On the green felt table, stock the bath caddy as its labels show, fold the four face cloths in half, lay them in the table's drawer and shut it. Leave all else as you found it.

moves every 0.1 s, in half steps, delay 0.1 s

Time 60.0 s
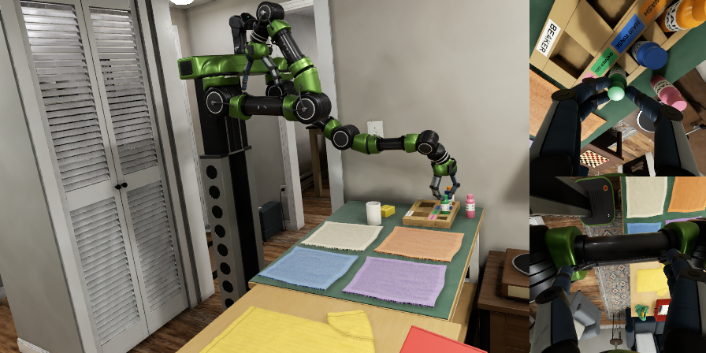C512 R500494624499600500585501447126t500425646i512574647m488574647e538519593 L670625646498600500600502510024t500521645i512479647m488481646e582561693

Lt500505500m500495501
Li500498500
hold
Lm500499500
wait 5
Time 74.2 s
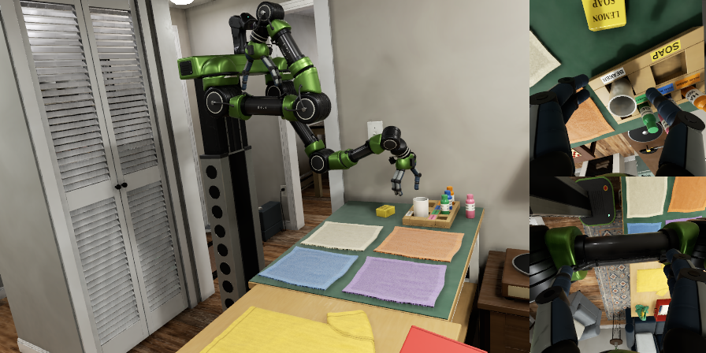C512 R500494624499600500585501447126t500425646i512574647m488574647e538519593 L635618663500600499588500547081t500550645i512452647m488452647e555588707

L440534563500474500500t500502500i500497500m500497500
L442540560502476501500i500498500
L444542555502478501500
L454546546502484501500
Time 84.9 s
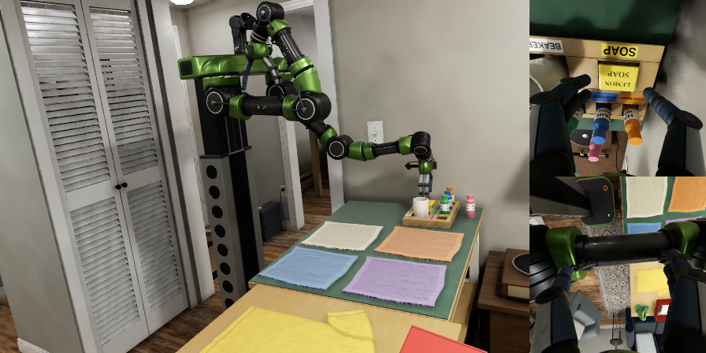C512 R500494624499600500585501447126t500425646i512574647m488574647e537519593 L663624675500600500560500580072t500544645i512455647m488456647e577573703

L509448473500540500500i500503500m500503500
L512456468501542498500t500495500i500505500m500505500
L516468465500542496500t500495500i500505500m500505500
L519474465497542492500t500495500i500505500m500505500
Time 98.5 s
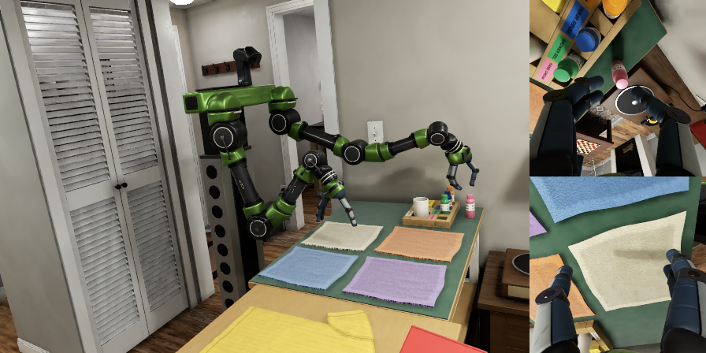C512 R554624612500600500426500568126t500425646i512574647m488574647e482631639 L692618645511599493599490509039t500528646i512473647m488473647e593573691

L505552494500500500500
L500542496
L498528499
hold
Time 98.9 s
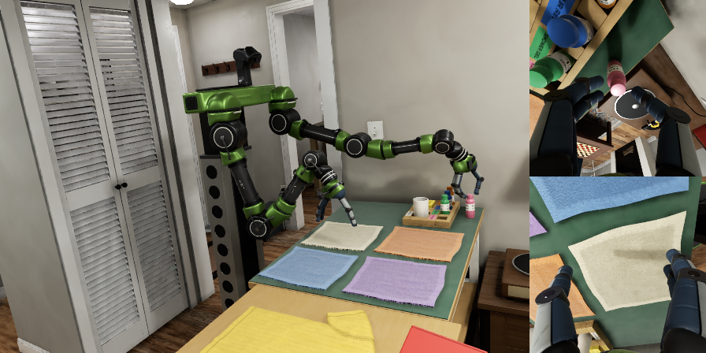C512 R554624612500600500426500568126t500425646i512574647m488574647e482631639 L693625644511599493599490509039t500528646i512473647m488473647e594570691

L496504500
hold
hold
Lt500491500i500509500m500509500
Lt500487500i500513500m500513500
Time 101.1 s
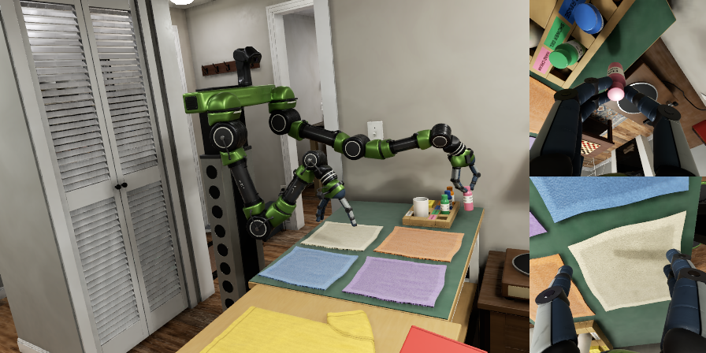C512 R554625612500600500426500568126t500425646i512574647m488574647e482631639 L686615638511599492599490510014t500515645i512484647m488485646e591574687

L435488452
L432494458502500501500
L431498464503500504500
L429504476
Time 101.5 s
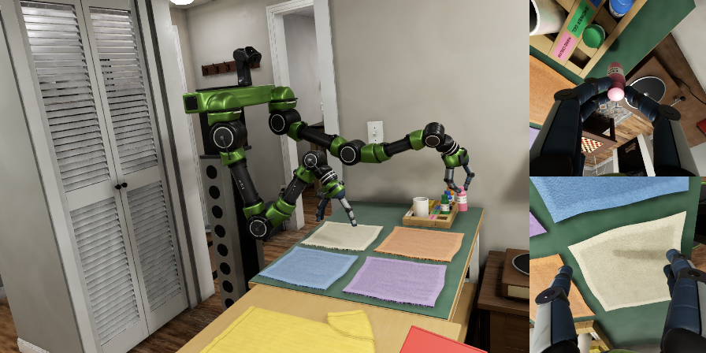C512 R554625612500600500426500568126t500425646i512574647m488574647e482631639 L675614630511599493599490509014t500515645i512484647m488485646e585579684

L430506491503500504500
L436510505
L445510519
L454512523
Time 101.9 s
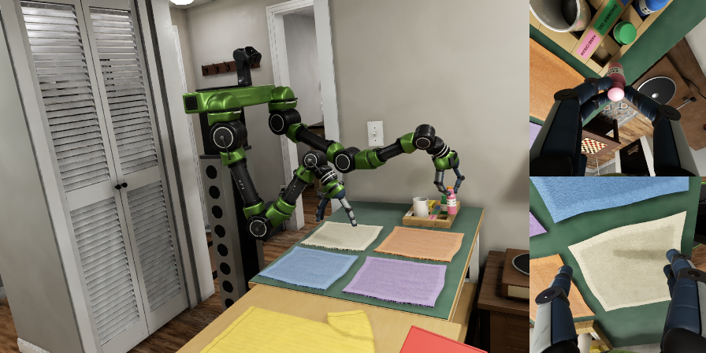C512 R554625612500600500426500568126t500425646i512574647m488574647e482631639 L666615630509599494599491509014t500515645i512484647m488485646e579588684

L464510522
L476508515
hold
hold
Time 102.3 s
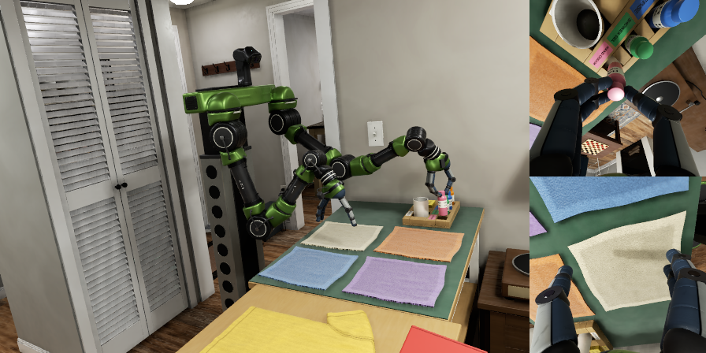C512 R554624612500600500426500568126t500425646i512574647m488574647e482631639 L661616633509599494599492509014t500515645i512484647m488485646e576593686

hold
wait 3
L499500497
hold
hold
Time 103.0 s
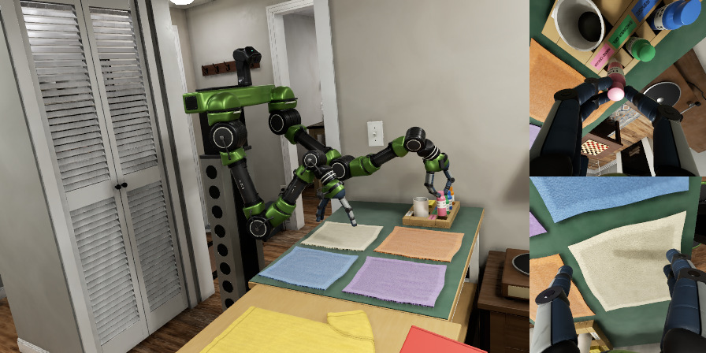C512 R554625612500600500426500568126t500425646i512574647m488574647e482631639 L661616633509599494599492509014t500515645i512484647m488485646e576593686

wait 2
L498502499499500502500
L501506498498500508500
L503510499497500510500
L503512499
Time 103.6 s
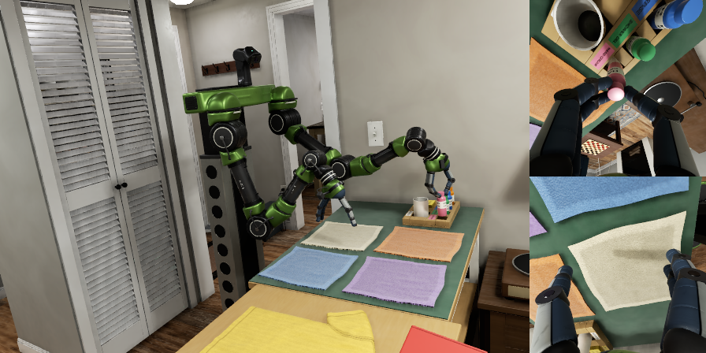C512 R554624612500600500426500568126t500425646i512574647m488574647e482631639 L661617633506600493599494509014t500515645i512484647m488485646e578592686

L500514500
L498514499
L496514498
L496516498
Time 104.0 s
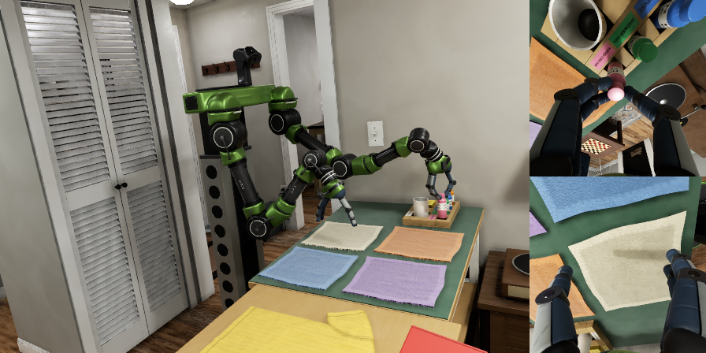C512 R554625612500600500426500568126t500425646i512574647m488574647e482631639 L661619633504600493599497509014t500515645i512484647m488485646e578592687

L498516499
L497516501
L497514501
L497514501
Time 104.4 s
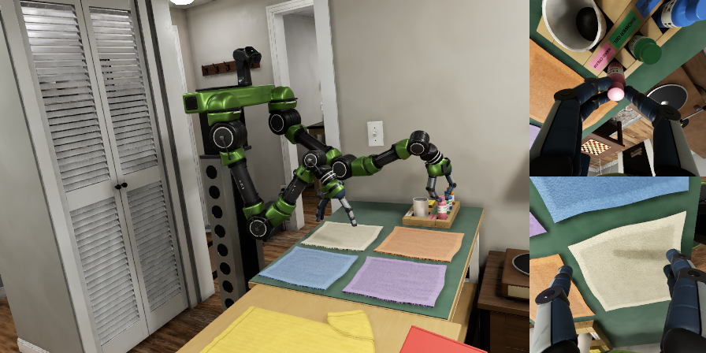C512 R554625612500600500426500568126t500425646i512574647m488574647e482631639 L661622633504600493600497509014t500515645i512484647m488485646e577593687

L498512499
L498510499
L496508498
L496506498
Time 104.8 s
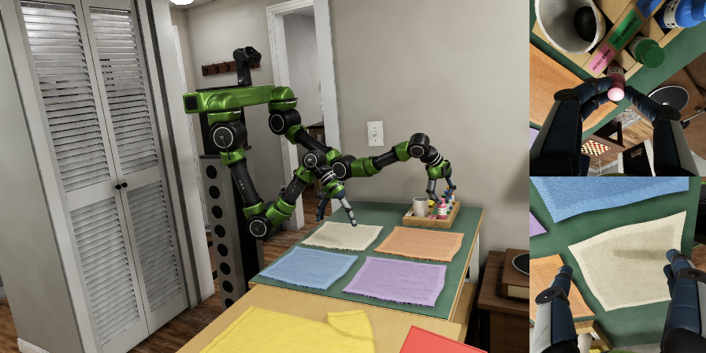C512 R554625612500600500426500568126t500425646i512574647m488574647e482631639 L661624633504600493599497509014t500515645i512484647m488485646e577593687

L496506498
hold
hold
hold
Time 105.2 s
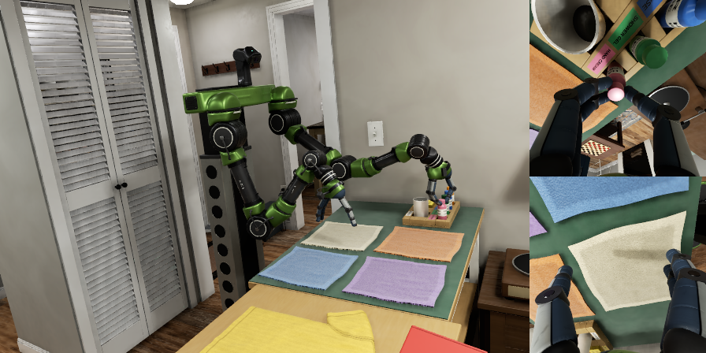C512 R554624612500600500426500568126t500425646i512574647m488574647e482631639 L661624633504600493599496509014t500515645i512484646m488485646e577594687

Lt500492497m500508497
Lt500497499i500504499m500503499
Lt500501500i500499500m500499500
Lt500502500i500498500m500498500
Lt500503500i500497500m500497500
Lt500504500i500496500m500496500
Lt500506500i500494500m500494500
Lt500506500
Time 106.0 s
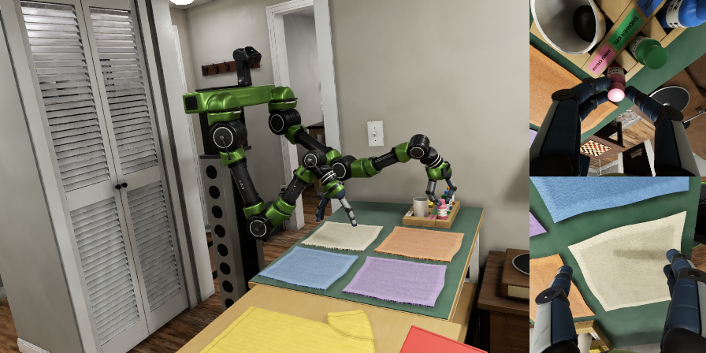C512 R554625612500600500426500568126t500425646i512574647m488574647e482631639 L661625633504600493599497509024t500521645i512480647m488480646e577594687

hold
hold
Li500499500m500499500
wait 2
R493504501t500506500i500494500m500494500 L498484499
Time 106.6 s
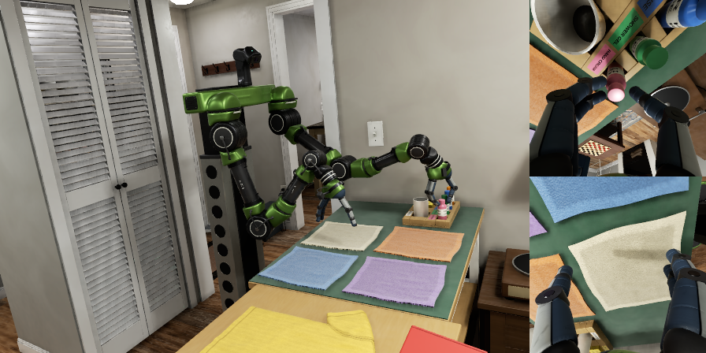C512 R554625612500600500426500568126t500425646i512574647m488574647e482631639 L661625633504600493599497509032t500525645i512476647m488476646e577594687

R490504502t500512500i500488500m500488500 L496468498
R487506504t500511500i500489500m500489500 L495450497502502501500
R486506506500498500500t500511499i500490499m500490499 L488446494504506502500m500499500
R483506507t500511500i500489500m500489500 L468450488505512503500
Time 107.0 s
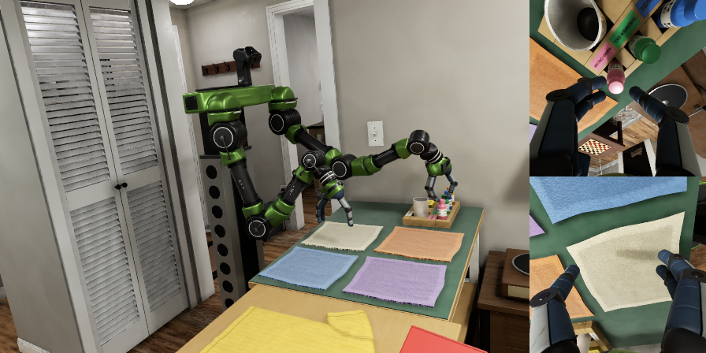C512 R553625613500600500426500568105t500438646i512560647m488560647e480632639 L661618633504600493600497508032t500525645i512476647m488476646e578591686

R482508509500496500500t500511500i500489500m500489500 L445460480508516502500t500501500i500499500
R479510509t500512500i500488500m500488500 L425468475510518503500
R478510511t500511500i500489500m500489500 L410478473509520505500
R477512510500498500500t500511500i500489500m500489500 L402486480507522504500
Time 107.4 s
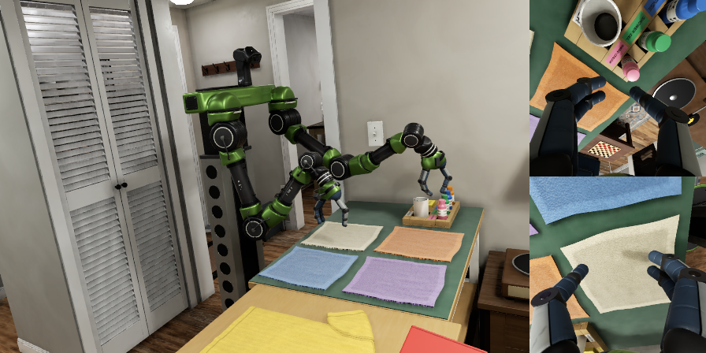C512 R550626614500600500425500566077t500452646i512546647m488546647e477633641 L650612629502600498600498498034t500526645i512475647m488475647e574593683

R477512510500496500500t500512500i500488500m500488500 L393496489505524503500
R476514512t500512500i500488500m500488500 L387504500504526502500
R476514512500496500500t500512500i500488500m500488500 L384512510504526502500
R476516512t500505500i500496500m500496500 L383518518502526501500
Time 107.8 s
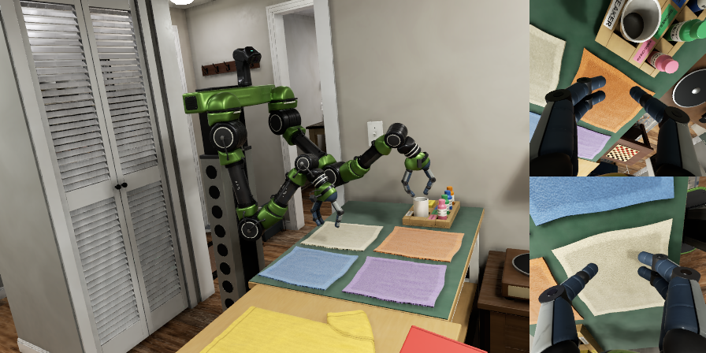C512 R547628617500600500424500565049t500467646i512533647m488533647e472633642 L632612629501600500599499484034t500526645i512475647m488475647e565602684

R476516512500496500500t500509498i500493499m500493499 L380522523502524501500
R476518512t500504500i500496500m500496500 L379526529502524501500
R474518511503496499500t500504500i500495500m500495500 L380530532502524501500
R476520512503496499500t500510497i500491498m500491498 L383532538501526503500
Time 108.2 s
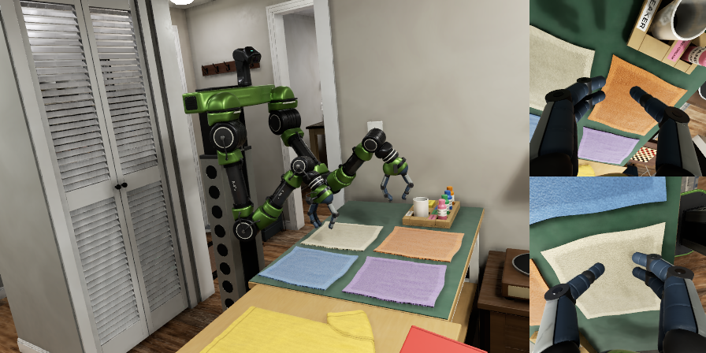C512 R542631619500600500422500563036t500474645i512526647m488526647e466634644 L610616634501600500595499468034t500526645i512475647m488475647e554613691

R476520512500496500500t500501500i500498500m500498500 L385534544501526503500
R476520512500496500500 L388534550501524503500
R476520512500496500500 L391534554500520500500
R478520511500496500500 L394534555500516500500
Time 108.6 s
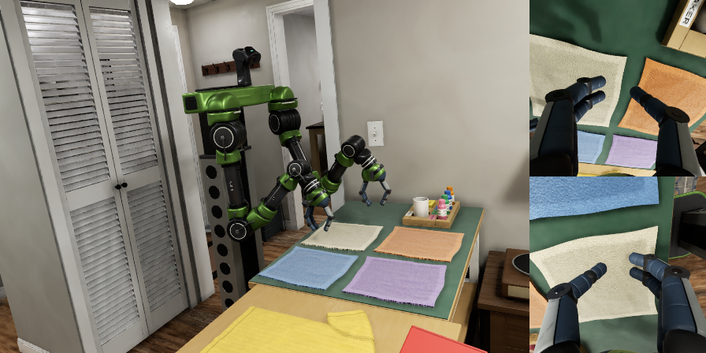C512 R539633621500600500421500562033t500475645i512524646m488524646e460634646 L594621641500600500590500457034t500526645i512475647m488475647e542623701

R478522511500496500500 L398534557500512500500
R479522509 L402534557502508501500
R479522509 L406536555502508501500
R482520509 L411538553
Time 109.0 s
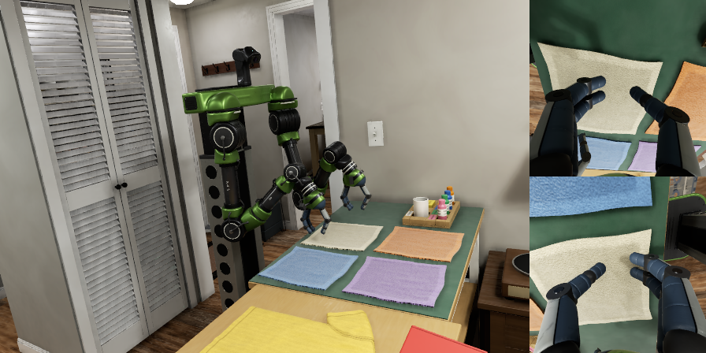C512 R536637623500600500420500560033t500474645i512525647m488525647e454634647 L578627651501600500587499451034t500526645i512475647m488475647e532630713

R485520508 L418538550502506501500
R486520506 L426540547502506501500
R487520504 L433542542502506501500
R487518504 L440544537
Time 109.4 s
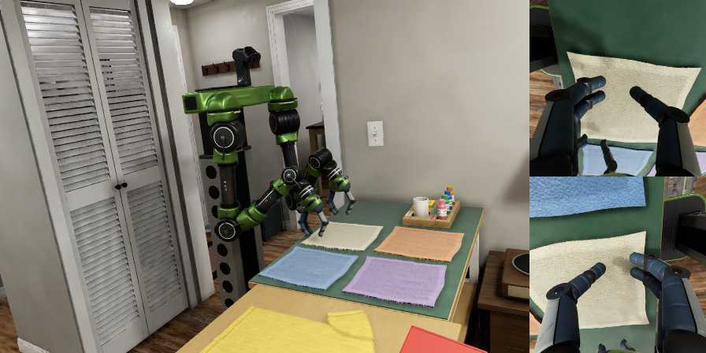C512 R534640625500600500420500560033t500474645i512525647m488525647e449633648 L565633659501600500586499448034t500526645i512475647m488475647e524633727

R489518503 L449546532499504502500
R489516503 L459546526
R492514503 L467542519
R493510501 L479530509
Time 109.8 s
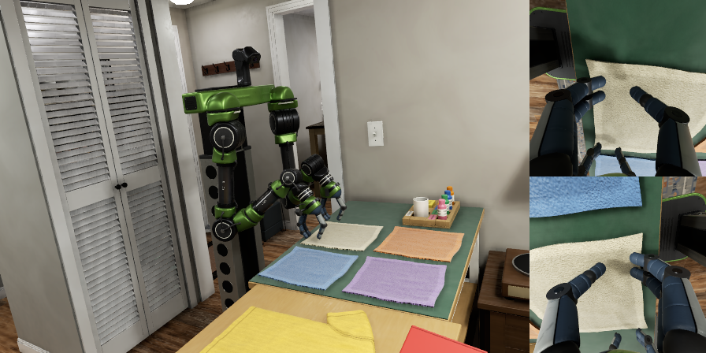C512 R533642626500600500420500560033t500474645i512525647m488525647e445633649 L557641664500600500585500447034t500526645i512475647m488475647e520634738

hold
hold
hold
hold
hold
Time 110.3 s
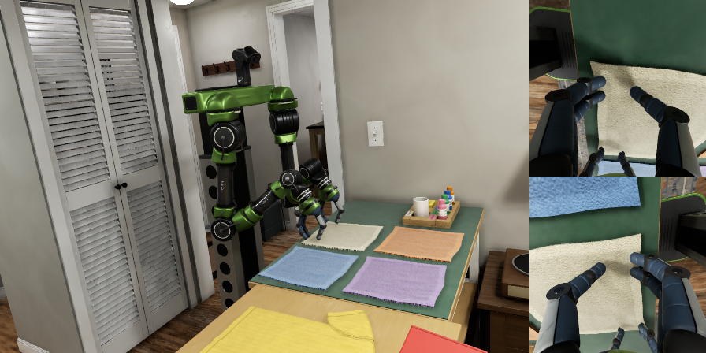C512 R532643626500600500420500560033t500474645i512525647m488525647e445633649 L557642665500600500585500447034t500526645i512475647m488475647e519634740

hold
R497504496 L498502499
R497506496 L498506499
R497508496 L498508499
R496508498 L496508500
R496508498 L496508500
R496510498 L496508498
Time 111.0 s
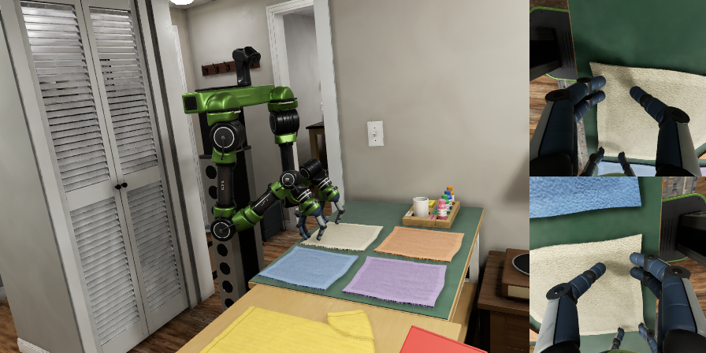C512 R532644626500600500420500560033t500474645i512525647m488525647e444633649 L556643665500600500585500447034t500526645i512475647m488475647e519634741

R497510496 L498508499
R497510496 L498508499
R496510498
R496510498
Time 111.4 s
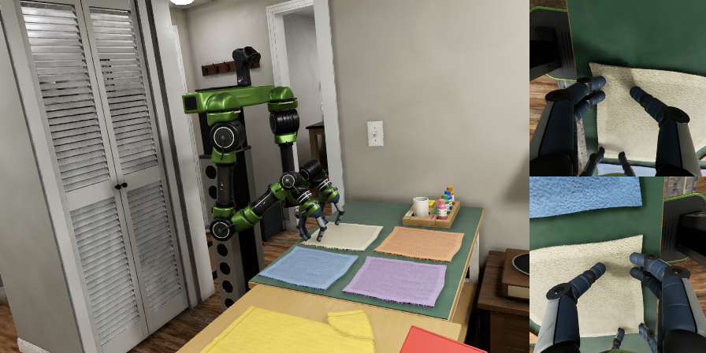C512 R532645626500600500420500560033t500474645i512525647m488525647e443633649 L557644665500600500585500447034t500526645i512475647m488475647e518634741

R496510498
R497510496 L498504499
Rt500503499i500498499m500498499 Lt500497499i500503499m500503499
Rt500511497i500492498m500492498 L498506499t500489497i500509498m500509498
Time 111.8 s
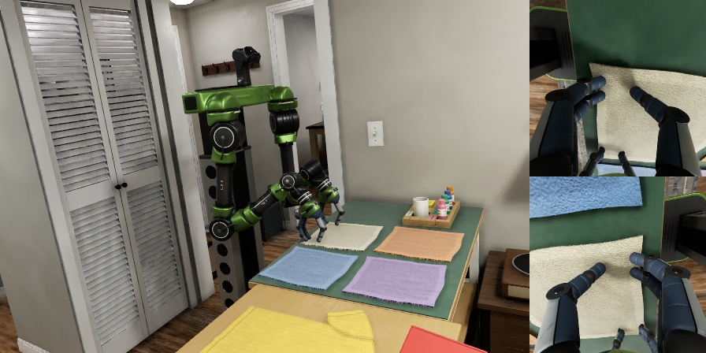C512 R532645626500600500420500560033t500474645i512524646m488524646e443633649 L556645665500600500585500447033t500526645i512475647m488475646e518634741

Rt500518494i500486496m500486496 Lt500482494i500515496m500514496
R499506497t500519493i500484496m500485496 Lt500482493i500515495m500515495
Rt500511496i500490497 L497504496t500491497i500509498m500509498
R498504499t500502501i500497500m500496500 Lt500514506i500489504m500490504
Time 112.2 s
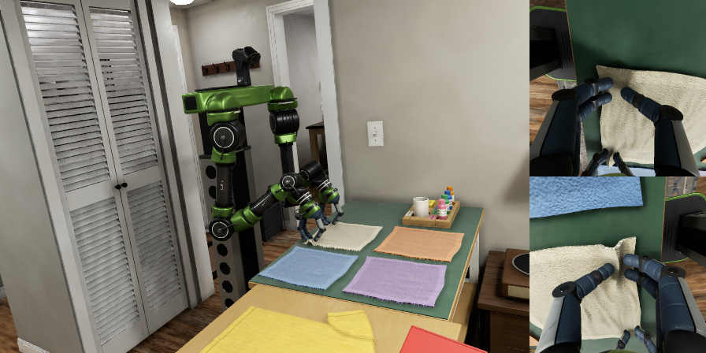C512 R532646626500600500420500560003t500492639i512512643m488512643e443633649 L557645665500600500585500447001t500508639i512490642m488490642e518634742

R496502498t500497503i500500502m500500502 L496500498t500517507
hold
Rt500500501i500499501m500499501 Lt500507502i500492502m500492502
Rt500502500i500498500m500498500 Li500493501m500493501
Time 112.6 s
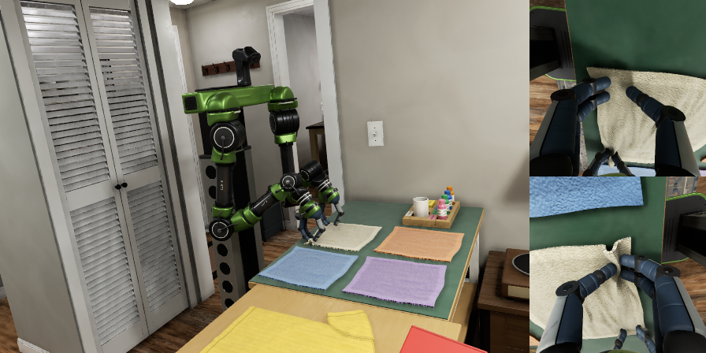C512 R532646626500600500420500560003t500490642i512510644m488510644e443632649 L556645665500600500585500447025t500523645i512480646m488480646e518634742

Lt500503501
Li500495501m500494501
Rt500500501i500500501m500500501 Lt500502500
Rt500498501i500501501m500501501
Rt500498501m500502501
Rt500498501i500502501m500502501
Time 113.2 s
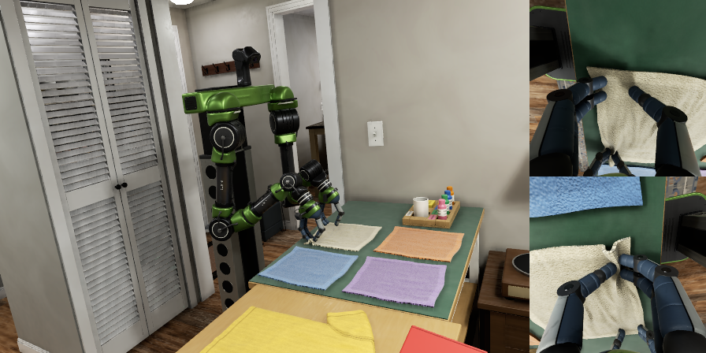C512 R532646626500600500420500560005t500488644i512510645m488510645e443633649 L557645665500600500585500447030t500524646i512477647m488477646e518634741

Rt500498501
Rt500499501 Lt500498500i500501500m500500501
Rt500505498i500497499m500497499 Lt500495500i500504500m500504500
Rt500512495i500491497m500492497 L497504501i500505500m500504500
Rt500516492i500488495m500488495 L498506499t500495500i500505500m500505500
Lt500495500i500505500m500505500
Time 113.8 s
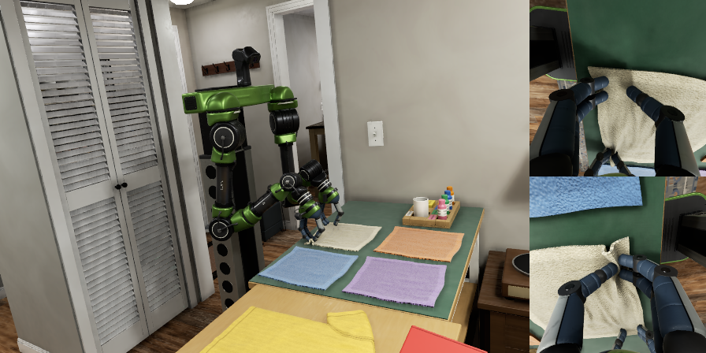C512 R532646626500600500420500560000t500492642i512509644m488508644e443633649 L556645665500600500585500447023t500520646i512480647m488480647e518634742

Ri500489496m500489496 L499504497t500495500i500505500m500505500
R499506497 Lt500494500i500506500m500505500
Lt500494500i500506500m500506500
Rt500514493 Lt500494500i500506500m500506500
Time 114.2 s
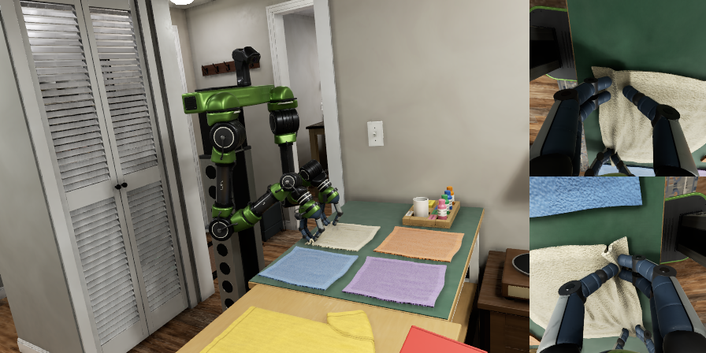C512 R532646626500600500420500560000t500492642i512508644m488508644e443632649 L556645665500600500585500447013t500514646i512485647m488484647e518634741

Lt500494500i500506500m500506500
Ri500489495 Lt500494499i500507499m500506499
Lt500493499i500507499m500506499
Lt500494499i500507499m500506499
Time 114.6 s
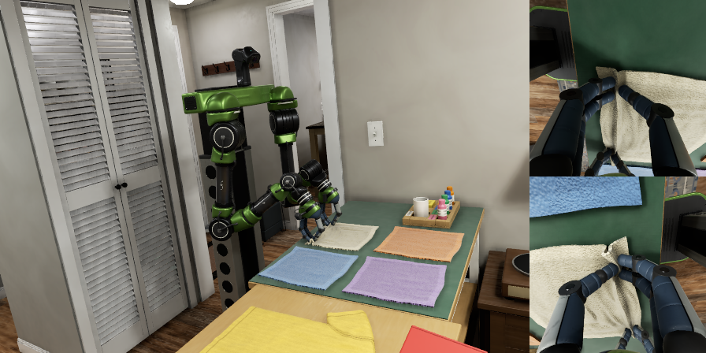C512 R532646626500600500420500560000t500492642i512508644m488508644e443633649 L556645665500600500585500447002t500509646i512490647m488490647e518634741

Lt500498500i500506500m500506500
Lt500499499i500507499
Lt500494498i500505498m500504498
L499504497t500485493i500511495m500510495
Lt500478489i500516492m500516492
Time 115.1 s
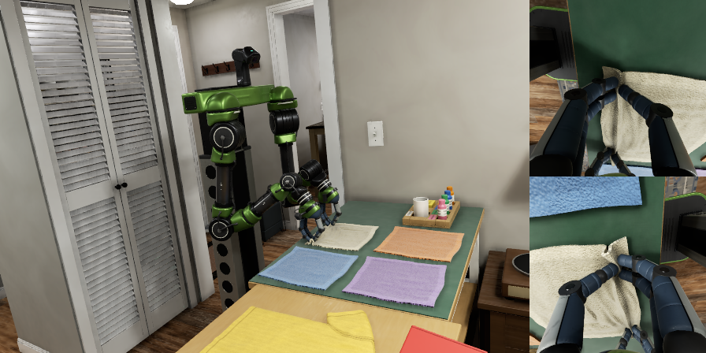C512 R532646626500600500420500560000t500492642i512508644m488508644e443633649 L556645665500600500585500447000t500508647i512492648m488491647e518634741

R497506496 Lt500476486i500518490m500518491
L498504499i500518491m500517492
Lt500477487
L498504499
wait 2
R499498497 L498498499
R500492496 L498490499
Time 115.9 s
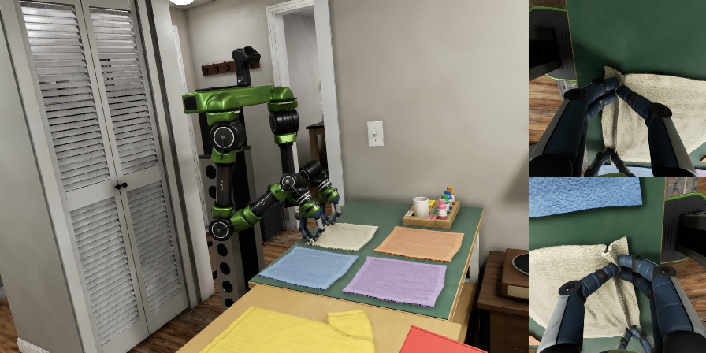C512 R532645626500600500420500560000t500492642i512508644m488508644e443633649 L556644665500600500585500447000t500507646i512493647m488492646e518634741

R501484494 L501482498
R501478494m500489495 L502474496
R504472493 L505470494
R506468492 L506468492
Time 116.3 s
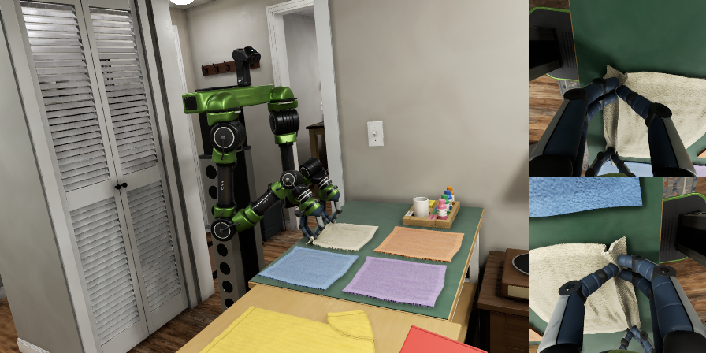C512 R533642626500600500420500560000t500492642i512508644m488508644e446633648 L557641664500600500585500447000t500507646i512493647m488492646e519634739

R510466489 L512468490
R515466485 L515468488
R520468483 L520468483
R524468481 L524468481
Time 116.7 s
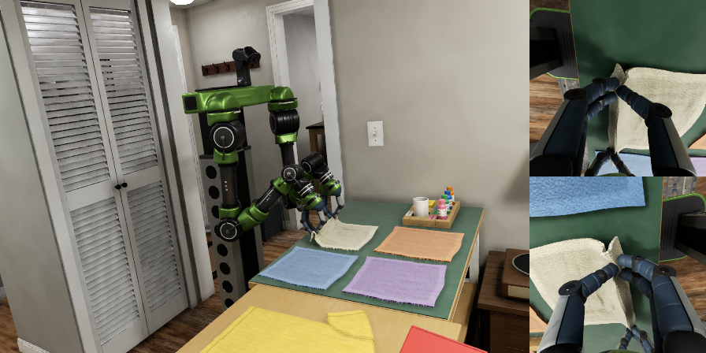C512 R536636624500600500420500560000t500492642i512508644m488508644e454634647 L560635663500600500585500447000t500507646i512493647m488492646e521634732

R527472478 L529470479
R531474475 L533474476
R534478473 L536480474
R539482473 L539484473
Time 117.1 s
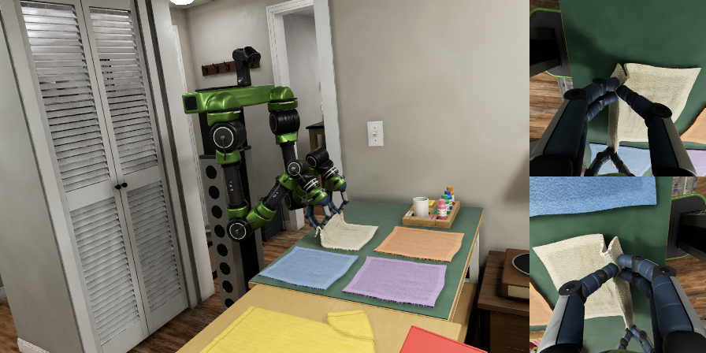C512 R541631621500600500420500560000t500492642i512508644m488508644e464634645 L565630659500600500585500447000t500507646i512493647m488492646e525633724

R540488471500502500500 L542488472
R541494469 L542494472
R541500469 L542500472
R543504470 L543506470
